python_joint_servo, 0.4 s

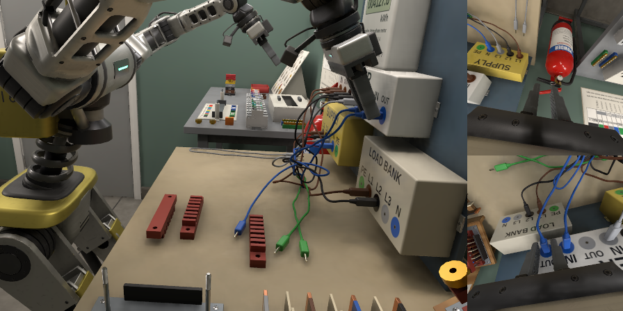R joints 130 36 -119 92 98 -70 56, 557 -195 227, 48 -4 -88, 8 100 0, 22. L joints 137 72 -111 112 89 -74 35, 483 326 266, 64 -5 -77, 8 100 0, 21. Torso joints 356. Base. Camera 306 -764 334, 5 95 -32, 100 -4 4
right.servo_j([2.273, 0.630, -2.073, 1.600, 1.710, -1.225, 0.975])
right.gripper.move(0.022)
left.servo_j([2.387, 1.256, -1.934, 1.949, 1.554, -1.298, 0.619])
left.gripper.move(0.021)
torso.move(0.356)
base.move(0.000, 0.000, 0.000)

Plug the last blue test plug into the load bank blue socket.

right.servo_j([2.296, 0.637, -2.078, 1.621, 1.720, -1.231, 0.982])
right.gripper.move(0.027)
left.servo_j([2.388, 1.256, -1.933, 1.950, 1.555, -1.299, 0.619])
